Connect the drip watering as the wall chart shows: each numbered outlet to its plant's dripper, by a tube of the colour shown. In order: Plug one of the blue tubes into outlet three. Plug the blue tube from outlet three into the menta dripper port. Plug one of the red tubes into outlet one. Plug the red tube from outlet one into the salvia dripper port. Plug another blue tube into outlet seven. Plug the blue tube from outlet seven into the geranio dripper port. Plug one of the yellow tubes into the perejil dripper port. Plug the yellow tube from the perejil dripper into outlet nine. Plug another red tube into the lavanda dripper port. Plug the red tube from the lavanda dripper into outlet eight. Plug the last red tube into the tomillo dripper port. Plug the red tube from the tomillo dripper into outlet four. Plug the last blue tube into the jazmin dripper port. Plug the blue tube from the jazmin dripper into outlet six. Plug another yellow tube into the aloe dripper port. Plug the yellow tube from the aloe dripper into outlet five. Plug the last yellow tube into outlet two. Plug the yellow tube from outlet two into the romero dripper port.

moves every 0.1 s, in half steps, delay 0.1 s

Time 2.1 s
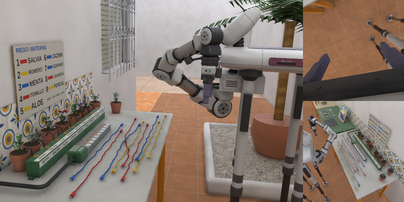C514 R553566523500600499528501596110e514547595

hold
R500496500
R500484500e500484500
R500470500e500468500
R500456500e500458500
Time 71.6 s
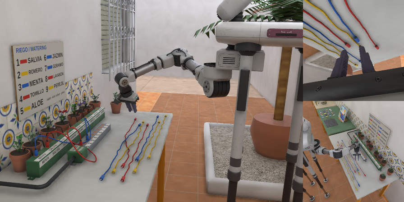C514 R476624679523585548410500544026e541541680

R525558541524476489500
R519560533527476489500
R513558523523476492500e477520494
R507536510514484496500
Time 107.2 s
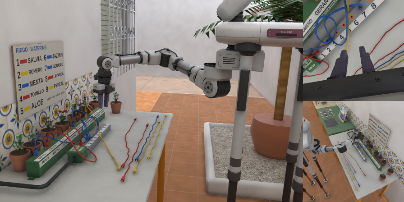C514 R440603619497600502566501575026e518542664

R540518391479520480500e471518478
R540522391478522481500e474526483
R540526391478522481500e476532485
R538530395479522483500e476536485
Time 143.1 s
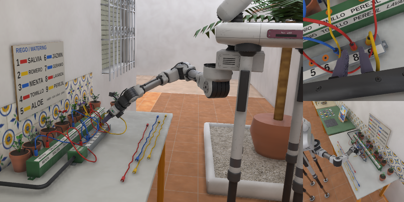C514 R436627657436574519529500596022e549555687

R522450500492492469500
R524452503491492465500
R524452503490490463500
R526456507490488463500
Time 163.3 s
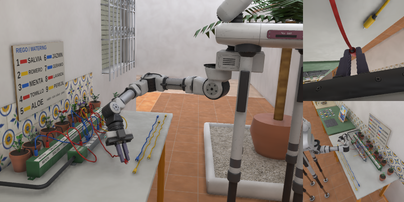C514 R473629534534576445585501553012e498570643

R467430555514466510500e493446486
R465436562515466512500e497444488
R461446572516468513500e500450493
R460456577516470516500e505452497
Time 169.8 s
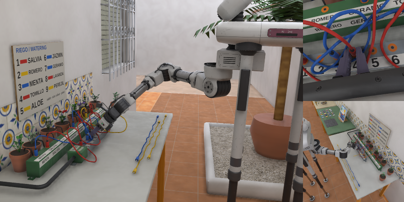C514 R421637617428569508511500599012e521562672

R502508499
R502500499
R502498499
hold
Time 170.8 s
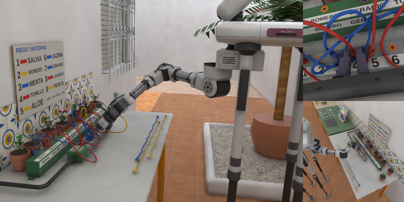C514 R422637617430571508511500599022e521561672

hold
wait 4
R498498501
hold
hold
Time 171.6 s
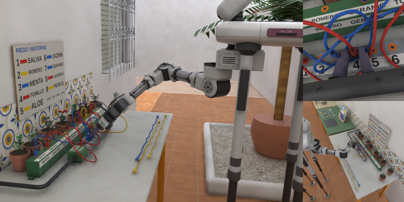C514 R421637617430571508511500599022e521561672

hold
R521480498
R539460498499500498500e522462512
R545450499498498494500e526444509
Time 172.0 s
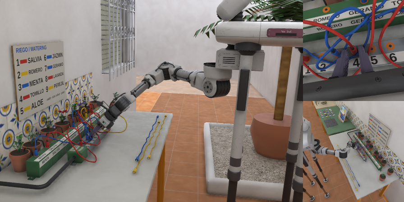C514 R426633617430571508511500599022e524557673

R538450503500498486504
R530450509498496475500
R527450516497494466500e522440497
R527448523497490463500e525464505
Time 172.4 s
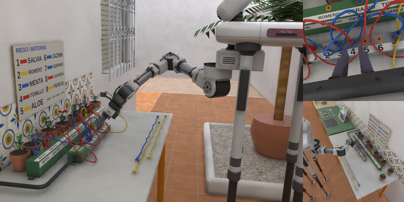C514 R433622619442582505508499600025e529543674

R532452529497490463500e526492514
R536456539499488462500e524508518
R541460547499486462500
R547464555499486462500
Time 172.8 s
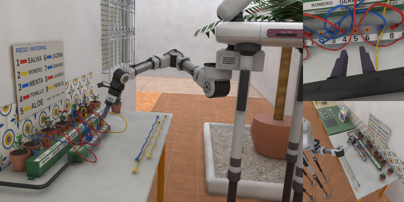C514 R442611629469595500497500600026e535542677

R551468565502486463500
R554472574502484463500e522488507
R559476581503482464500e522488507
R562480589506482465500e524488508
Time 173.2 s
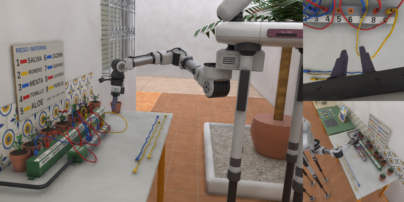C514 R454605645495600499485500599026e540540679

R565486594507480467500e524490508
R566492598508480468500e524492508
R566496598509478470500e524494508
R567500600509478470500e524494508
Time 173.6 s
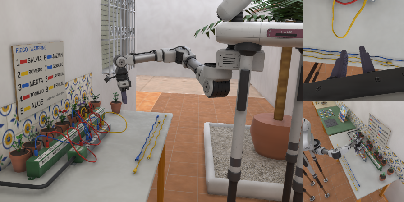C514 R467603663515599505471500596026e546538681

R565504601508476473500e524496508
R565508601511476476500e527496508
R564512599512474478500e530496509
R564516599512472478500e530498509
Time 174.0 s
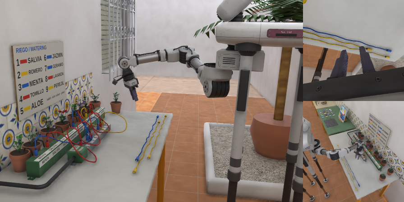C514 R482605687532593518451500587026e552537683

R563520598513472479500e530498509
R561524594514470481500e533500509
R559528593513468484500e534500508
R554534589513468487500e537502509
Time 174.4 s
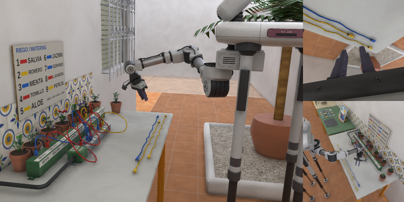C514 R494610705538587532435500576026e559537685

R550538582513466487500e534504508
R546542573514466488500e536510510
R542546566513464491500e545532518
R533548557512464492500e547534517
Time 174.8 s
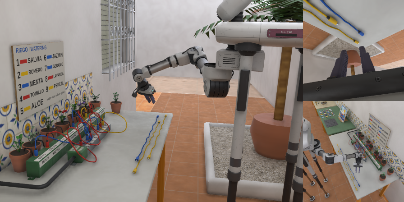C514 R505621724533579552416500554026e568540688

R529550550510464493500
R521552539511464495500
R517554529511462498500
R513556523509462499500
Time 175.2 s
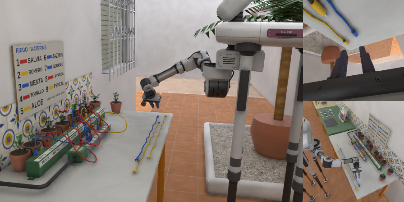C514 R509631731522574564405500532026e576545689

R509554518508466497500
R506534508504478499500
R501512502
hold
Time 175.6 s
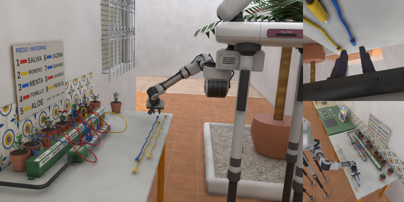C514 R510638734511571570401500516026e580548690

hold
R504516524500500500500
R508530545502498499500e498518504
R509534542
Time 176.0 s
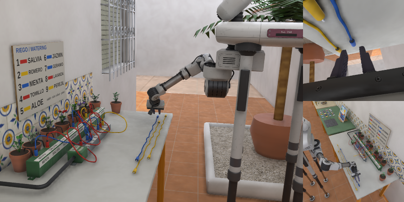C514 R512642740511570570401500515026e580550691

R504532531500498500500
R503530522
R504526514
R502516506
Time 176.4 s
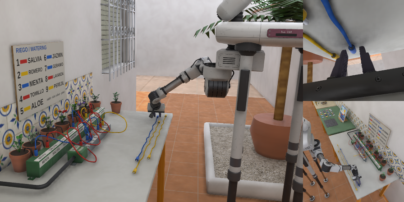C514 R512648744511571570401500515026e579555691

hold
hold
R500502500500500500474
hold
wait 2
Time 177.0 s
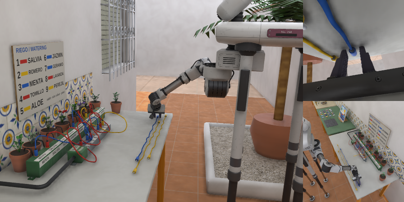C514 R512648744510570570401500515026e579555691

hold
hold
hold
hold
hold
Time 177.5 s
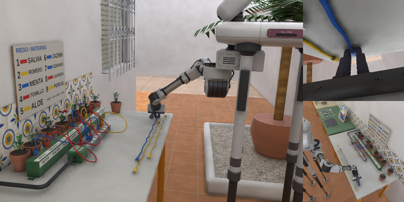C514 R512648744510570570401500515012e579555691

hold
R497482499496506501500
R490462499491512501500
R482452498485518503500
R475454495480524506500
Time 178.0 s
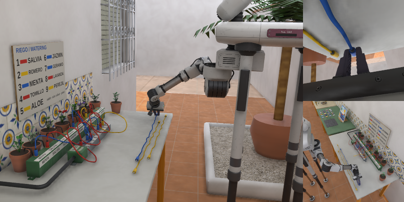C514 R510642744515575565403500523012e578552691

R467454493478528507500
R461456492478528507500e462490497
R457458490479528509500
R455460489478530510500
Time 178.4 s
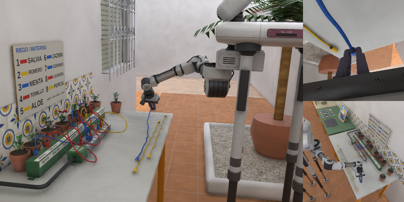C514 R501631741522587545411499545012e571550690

R451462487479530512500
R446464488482528512500
R443466487483528514500
R442468486481530515500
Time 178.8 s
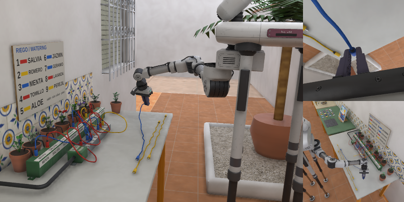C514 R489623739521594526423499564012e561553689

R440470485482530517500
R437472485485528517500e446508488
R434472484485528517500e443504483
R432474485486528519500e445506482
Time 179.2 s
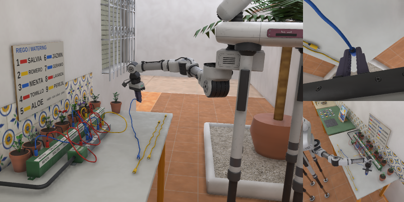C514 R475617735513599510439500579012e549555686

R432478485487528521500
R431480483487530521500
R431482483490530521500
R430484485490528521500
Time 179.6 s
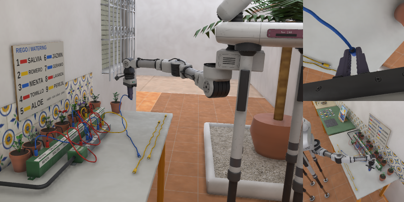C514 R462613732500600501455500589012e538557682

R431486486491528523500
R432490485494528523500
R433490487494528523500
R435492488495530525500
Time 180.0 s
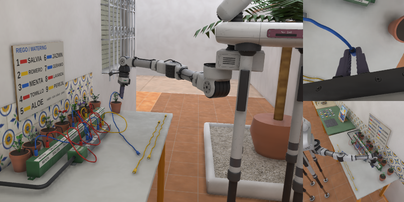C514 R446610728481598496478500598012e531559678

R433498487497530524500e496502498
R437500489497528524500e503502501
R440500489499528524500
R444504492499528524500
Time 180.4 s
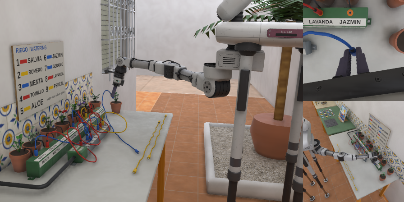C514 R432610726464593501500499600012e531560678

R447508492501528526500
R448510494502528525500
R452512496504528524500
R456516498507530524500
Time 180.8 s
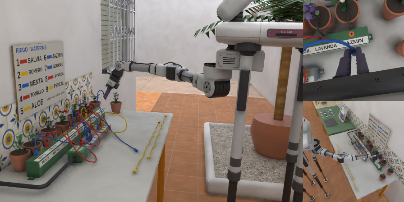C514 R423612725450586510519500598012e533563680

R461520499507530524500e516502509
R465520502508528523500
R468522507509526521500
R473528506508524519500
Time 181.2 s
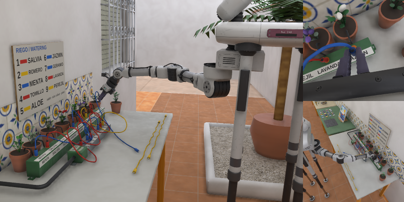C514 R415617725440576526539499592012e535564681

R476534507504518514500
R481532508503510508500
R489520505502504503500
hold
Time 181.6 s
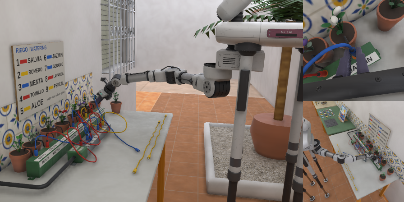C514 R410623727438571534548500588012e532568680

hold
hold
hold
R500510500
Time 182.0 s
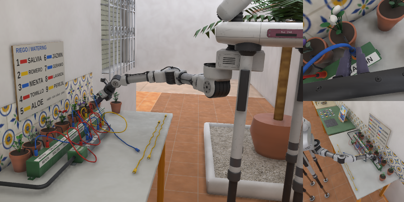C514 R411623727438571534548500588012e532568680

R501518497
R501522497
R502518499
R500518500
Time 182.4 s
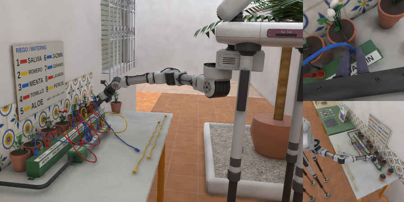C514 R411627726438571534548500588012e532570680

R501520502
R500524500e498508497
R500528500e495506496
R500526500
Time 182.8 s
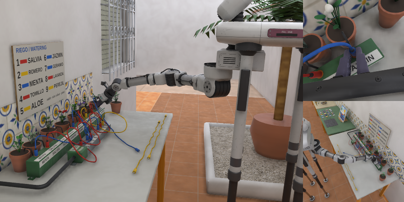C514 R411628726437570534547500588012e532570680

hold
R500508500
R500498500
R500496500
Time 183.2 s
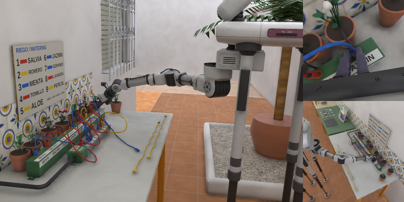C514 R411629726438571534547500588012e532571680

hold
hold
R500496500500500500510
hold
hold
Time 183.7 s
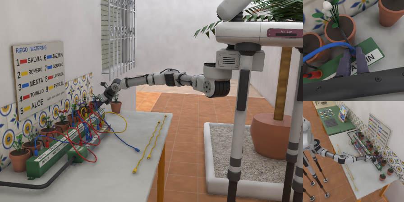C514 R411629726438571534548500588012e532571679

hold
hold
hold
hold
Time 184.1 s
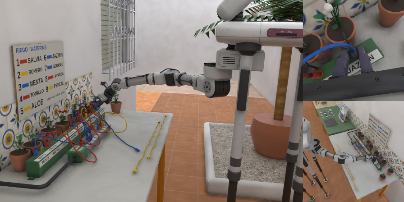C514 R411628726438571534548500588022e532570679

hold
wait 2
R518482491
R535462481
R542450479497502495500
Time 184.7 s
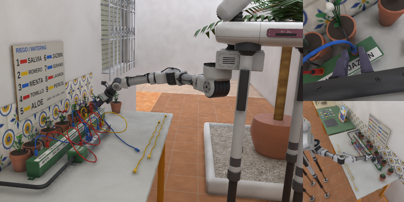C514 R416623724438571534548500588022e537566682

R538448474493504490504e529446512
R533446466489506481500
R534444458485510474500
R536446442481510472500
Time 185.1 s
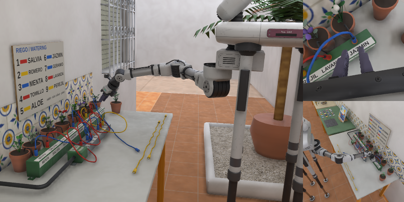C514 R422613717449580531552500586022e540555683

R543452431480510470500
R547462418480510470500e493450486
R547470408480510470500e494452484
R550478402481510472500e497462488
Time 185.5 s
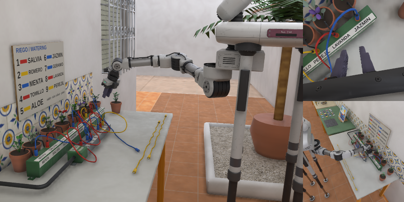C514 R433604698471594520558500581026e540545680

R550482399481510474500e499470491
R552490398481510474500e499476491
R551494396481508474500e497484492
R551500396480508477500e498488494
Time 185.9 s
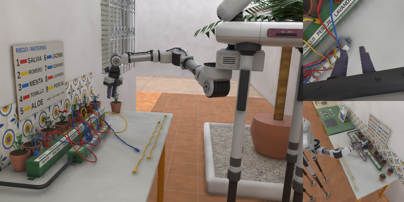C514 R444602676489599509564500577026e540540679

R549504397481508479500e497490495
R549508397481508479500e495496496
R550510395481508479500e493500497
R550516395480508477500e491506497
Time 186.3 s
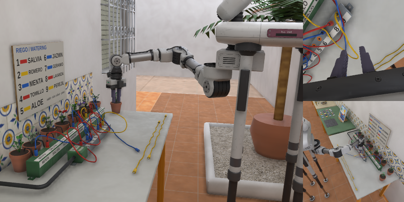C514 R453604657502600497568500574026e540538678

R548520396480508477500e489510498
R548526398478508478500
R546530400478508478500
R544536401477510479500
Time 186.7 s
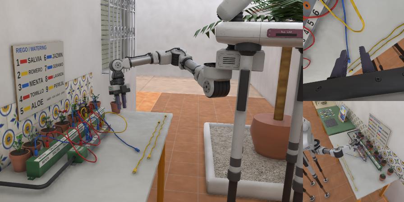C514 R464609635517597482572500569026e537542678

R544542403477510479500e485536503
R544548411476510478500e482544502
R538554417474510479500e483558504
R533564427473510477500e483574504
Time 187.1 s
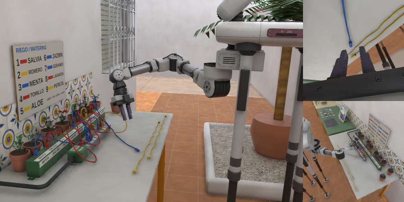C514 R474621613532587461578500563026e533552679

R528570438471510478500e488578503
R521576452471510478500
R514574467473510482500
R508548483483506489500
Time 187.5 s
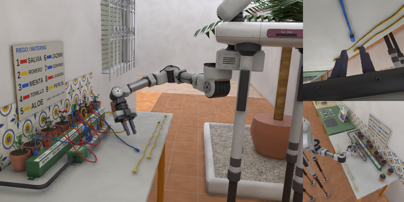C514 R477636605540573444582500558026e531570679

hold
R500500500500500500500
hold
R503502498
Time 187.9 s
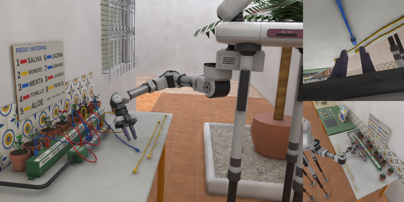C514 R478638604540571442582500557026e531573679

R515516483500502500500
R525530466500504500500
R525536466500504500500
R521534474e503510501
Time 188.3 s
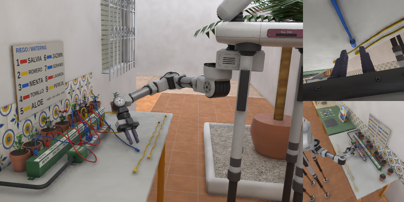C514 R482643599539571441583500556026e532576679

R514530481500502500500
R507526488
R504516495
hold
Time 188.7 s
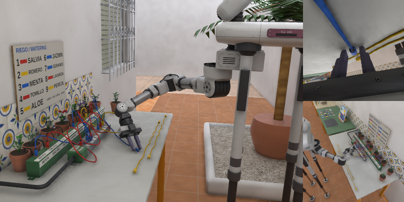C514 R484648596539571441584500555026e532578679

hold
R500502500500500500474
hold
hold
hold
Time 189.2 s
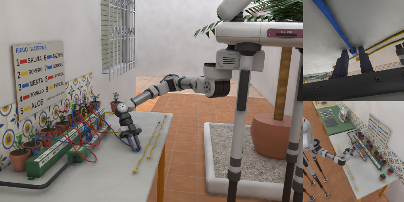C514 R484648596538571440584501555013e532578679

hold
hold
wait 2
R498474504507496503500
R493442507512494507500
